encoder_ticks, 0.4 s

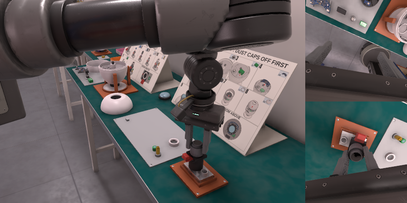R joints 103 49 -119 111 -70 2 -50, 474 -356 913, 0 0 -100, -35 94 0, 34. L joints -51 132 41 88 -72 25 124, 529 482 1053, 0 0 -100, 0 -100 0, 110. Torso joints 747. Camera 47 -710 1315, 56 70 -45, 78 -63 -2
3221,2605,698,3311,1256,2066,1477,34,1466,3552,2510,3054,1227,2337,3453,110,747

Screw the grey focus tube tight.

3201,2612,733,3309,1233,2061,2028,0,1467,3553,2509,3052,1226,2338,3452,110,746
